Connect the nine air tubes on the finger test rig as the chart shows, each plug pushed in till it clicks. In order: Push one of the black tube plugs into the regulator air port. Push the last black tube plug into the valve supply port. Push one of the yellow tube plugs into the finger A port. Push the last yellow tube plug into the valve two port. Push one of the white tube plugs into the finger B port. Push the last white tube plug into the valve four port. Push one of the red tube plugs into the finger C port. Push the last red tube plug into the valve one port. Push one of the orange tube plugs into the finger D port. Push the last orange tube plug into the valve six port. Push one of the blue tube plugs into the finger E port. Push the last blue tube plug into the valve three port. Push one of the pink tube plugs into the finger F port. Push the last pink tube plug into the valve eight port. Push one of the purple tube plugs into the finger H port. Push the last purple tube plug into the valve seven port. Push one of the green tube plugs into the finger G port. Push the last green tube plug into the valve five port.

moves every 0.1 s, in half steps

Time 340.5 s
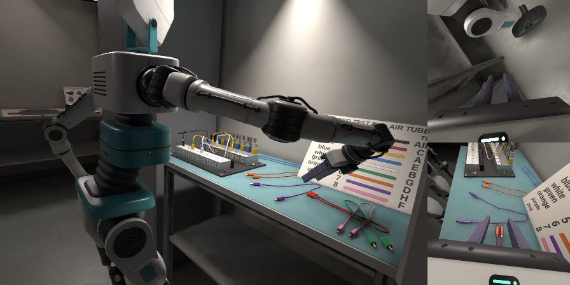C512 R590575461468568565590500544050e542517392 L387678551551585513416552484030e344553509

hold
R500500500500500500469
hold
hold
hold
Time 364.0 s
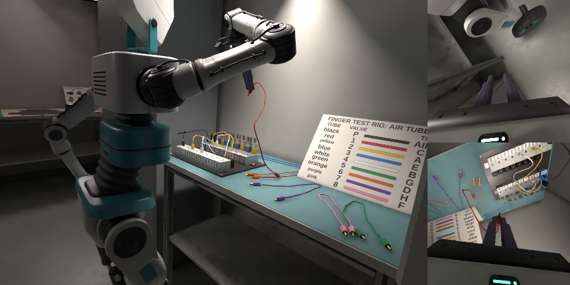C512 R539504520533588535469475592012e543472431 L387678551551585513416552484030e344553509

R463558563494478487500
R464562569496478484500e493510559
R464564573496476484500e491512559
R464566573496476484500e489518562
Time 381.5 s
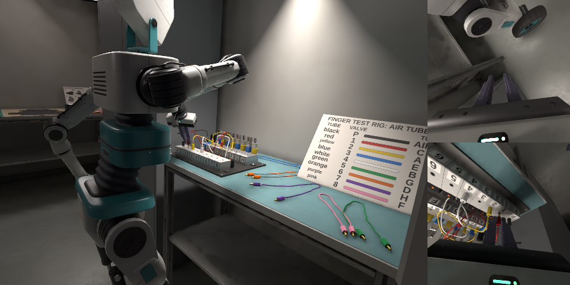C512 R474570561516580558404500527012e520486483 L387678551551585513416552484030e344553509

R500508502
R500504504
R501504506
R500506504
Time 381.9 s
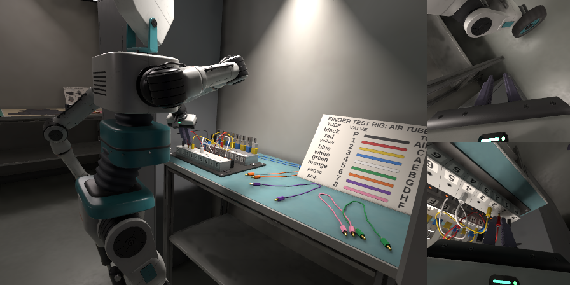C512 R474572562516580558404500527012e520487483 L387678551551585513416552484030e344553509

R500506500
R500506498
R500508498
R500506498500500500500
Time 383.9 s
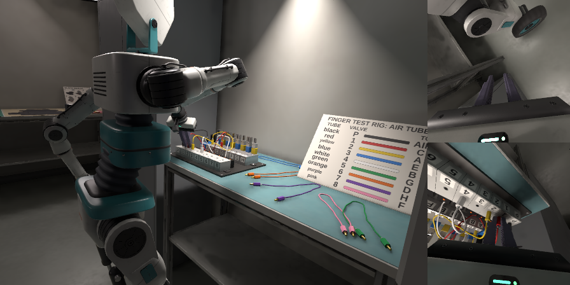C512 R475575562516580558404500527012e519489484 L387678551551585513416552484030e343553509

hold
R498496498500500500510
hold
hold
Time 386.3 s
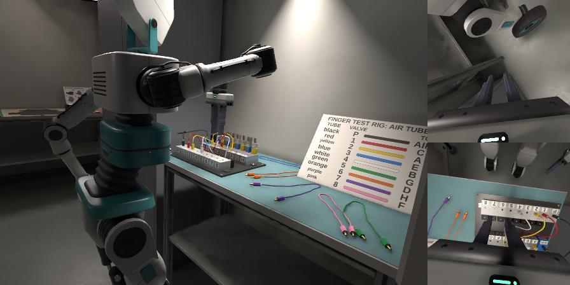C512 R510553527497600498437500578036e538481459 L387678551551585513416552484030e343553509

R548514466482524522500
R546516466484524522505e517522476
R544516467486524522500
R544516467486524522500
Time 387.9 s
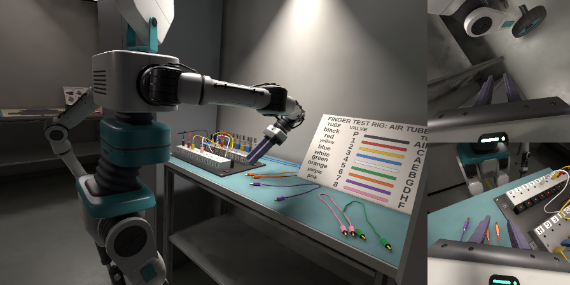C512 R542575506436576495493500600049e547510447 L387678551551585513416552484030e344553509

hold
hold
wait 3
R500500500500500500476
hold
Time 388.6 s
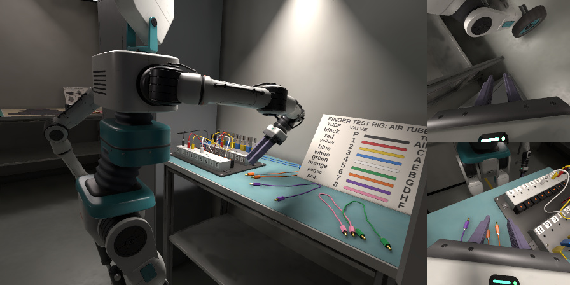C512 R543575506436577495493500600049e547509446 L387678551551585513416552484030e344553509

hold
hold
hold
hold
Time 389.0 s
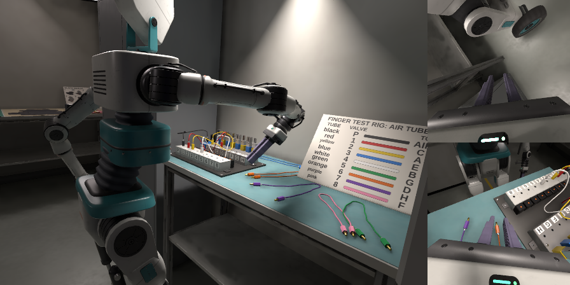C512 R543575506436577495493500600025e547509446 L387678551551585513416552484030e344553509

R504512502500494500500
R513536505500484500500
R515550504500482500500
R513548505500484500500
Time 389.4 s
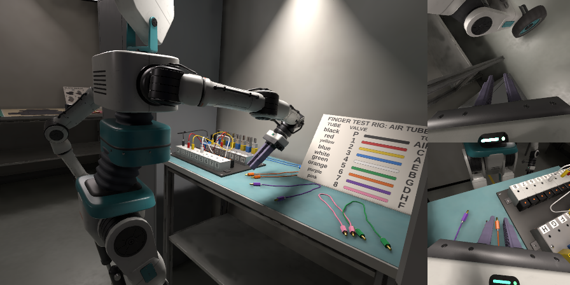C512 R545583506437577489482500598025e543514455 L387678551551585513416552484030e344553509

R510540501500490500500
R506532501
R504522502500498498500
hold
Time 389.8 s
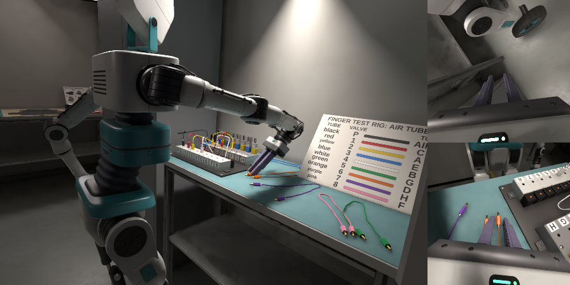C512 R546589507437577486479500598025e537519464 L387678551551585513416552484030e344553509

R500502500
R500500502500500500475
hold
R500502500
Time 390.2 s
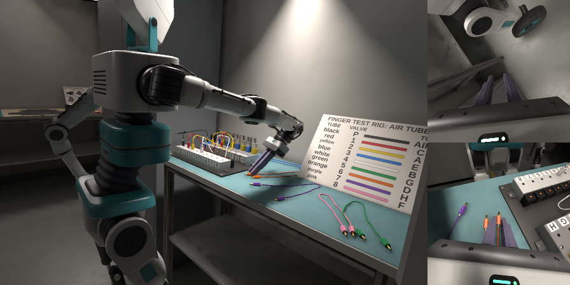C512 R546589507437576486479500598013e536519465 L387678551551585513416552484030e344553509

hold
hold
hold
R502482502501500492500
R500460502502498486500
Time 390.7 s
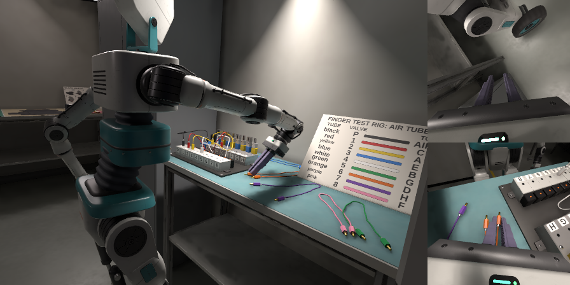C512 R546588507439578486479501598012e539517462 L387678551551585513416552484030e344553509

R498448502504498485500
R495440507504498483500e527442453
R490426515507494477500e521428457 Le496500498
R482418520509488471500e512424466
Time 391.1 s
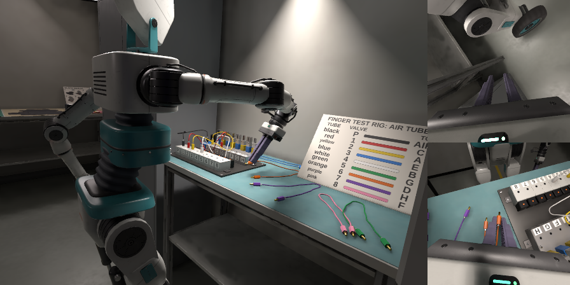C512 R545574509452587488476500597012e546504450 L387678551551585513416552484030e344553509

R477420525509484469500
R475426527509484469500
R475426529511484471500
R473424531513484470500
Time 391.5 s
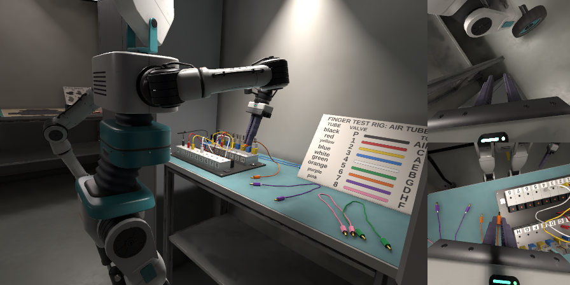C512 R540557515476597491464500593012e546489446 L387678551551585513416552484030e344553509

R473424531513484470500
R473424531513484470500e480438504
R475424531515484472500e478440503
R476426533515484472500e476446505
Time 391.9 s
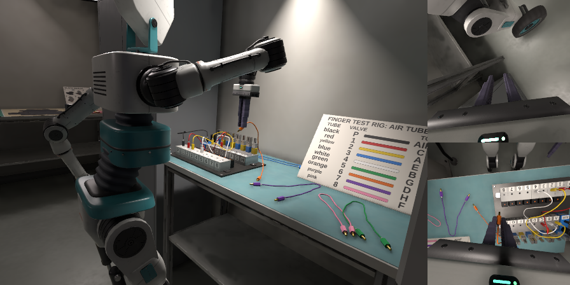C512 R534540522500600500453500588012e541476447 L387678551551585513416552484030e344553509

R476432533517482472500e476452505
R476448539517482474500
R481472544519484474500
R486504550519484474500
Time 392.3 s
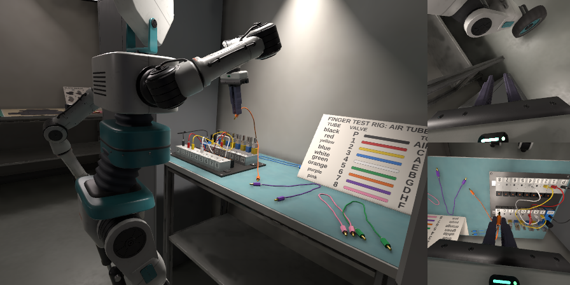C512 R529529530520597515442500581012e537467448 L387678551551585513416552484030e344553509

R490534555519484474500
R491554559521484475500
R491560563523484475500
R489558566523484475500e492516535
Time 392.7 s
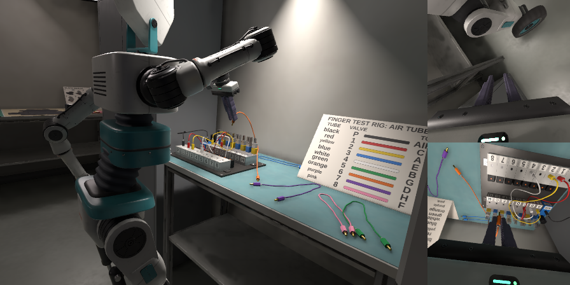C512 R527539543536587533432500573012e536470454 L387678551551585513416552484030e344553509

R484552568524482477500
R478548573526482477500
R474550575526484479500
R477556565522486481500
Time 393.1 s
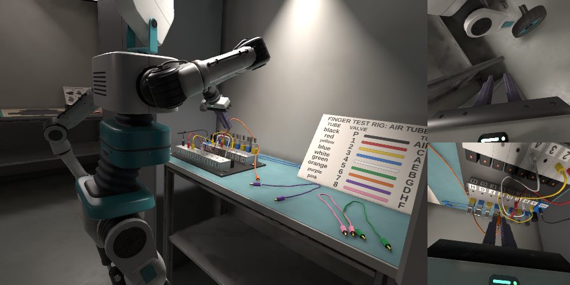C512 R522550559544573553423500564012e532476465 L387678551551585513416552484030e344553509

R485568548517490486500e487548546
R497570530511494493500e492548533
R510564517e500544518
R513548509e503532508
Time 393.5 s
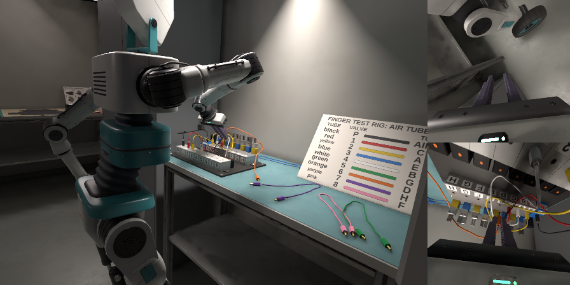C512 R521564567546565561420500560012e530486473 L387678551551585513416552484030e344553509

R508522501500500500500
hold
hold
hold
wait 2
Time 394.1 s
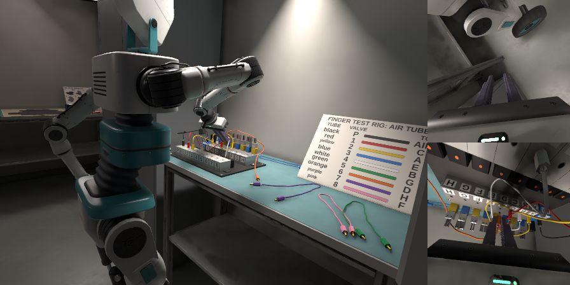C512 R522567567546565561420500560012e531488473 L387678551551585513416552484030e344553509

hold
R500506502
R500512502502500500500
R500514502
R500512502
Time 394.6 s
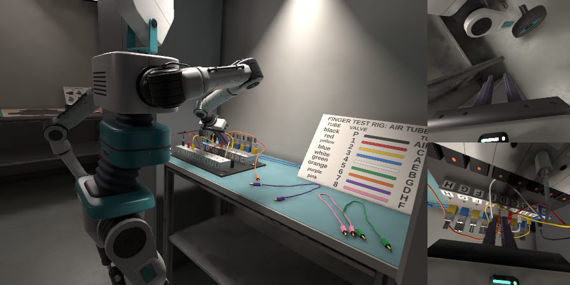C512 R522569568546564562420500560012e531490474 L387678551551585513416552484030e344553509

R500510502
R502506502
R502504504
R503506506
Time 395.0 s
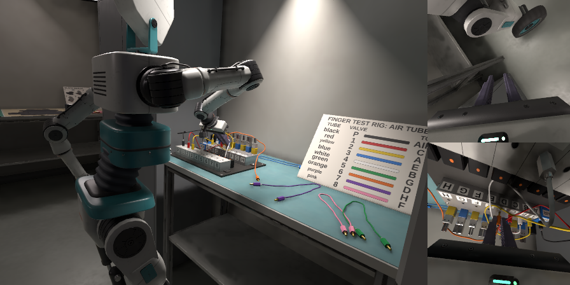C512 R522571568546564562420500560012e531491474 L387678551551585513416552484030e344553509

R500506504
R500506500
R500508500
R500510500
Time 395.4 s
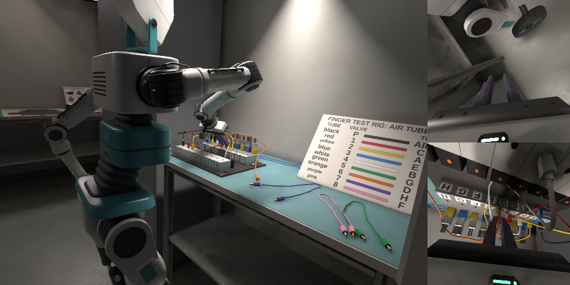C512 R522572568546564562420500560012e531492474 L387678551551585513416552484030e344553509

hold
hold
R500514500
R500522500
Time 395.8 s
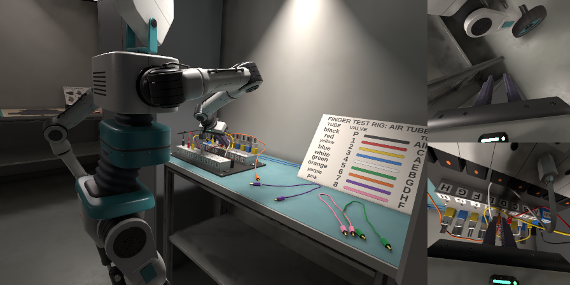C512 R522572568546564562420500560012e531493474 L387678551551585513416552484030e344553509

R502524500498500500500
R502528500e497512506
R502534500e497514506
R500534500e497514506
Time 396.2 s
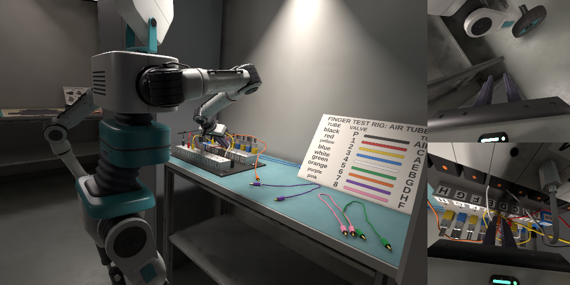C512 R522574568547562563420500560012e530495475 L387678550551585513416552484030e344553509

hold
hold
hold
R500520498
R500510498
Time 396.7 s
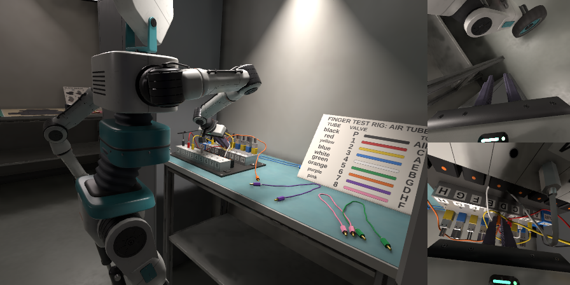C512 R522574568547562563420500560012e530495475 L387678550551585513416552484030e344553509

R500502500
R500496500
hold
R500494498
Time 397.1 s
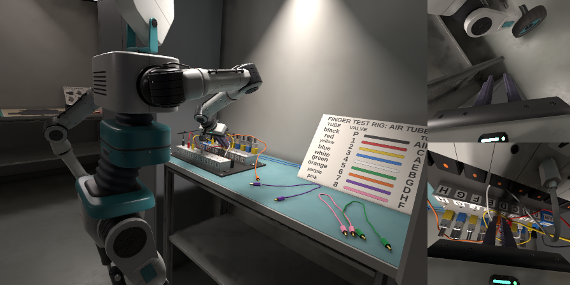C512 R522574569546564561420500560012e530494475 L387678551551585513416552484030e344553509

hold
hold
R500494498500500500510
hold
hold
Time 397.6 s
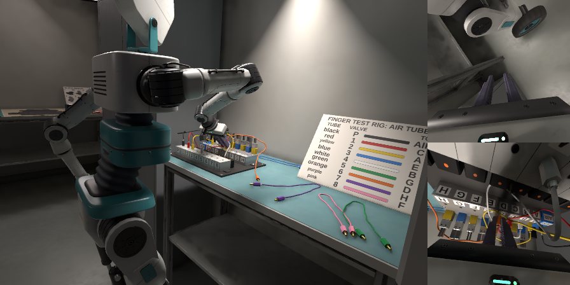C512 R522574569546564561420500560021e531493475 L387678551551585513416552484030e344553509

hold
R493490491
R481468476e499468492
R476440469
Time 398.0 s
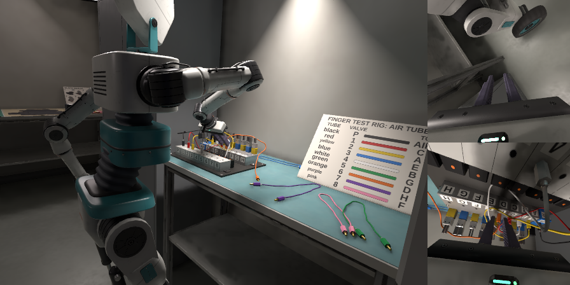C512 R520570566546564561420500560022e531490473 L387678551551585513416552484030e344553509

R478420470
R484412468498498496521
R494410462493492491500e500428462
R505428455486486485528e501430454
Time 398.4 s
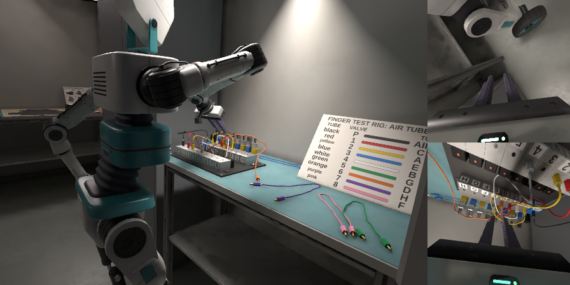C512 R517551558546564562418504557022e532476466 L387678551551585513416552484030e344553509

R514460446482482482500e504448451
R517484440480480480500e507462453
R521494437479480478500e507466455
R521496437479480476500e505468455
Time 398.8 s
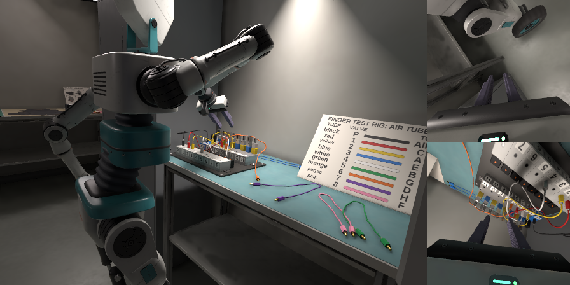C512 R520545545547565559413524542050e533467455 L387678551551585513416552484030e344553509

R521496435479480476500e503470453
R523498433477480478500e500470452
R522498431475480479500e498470450
R524498429475482479500e496472448
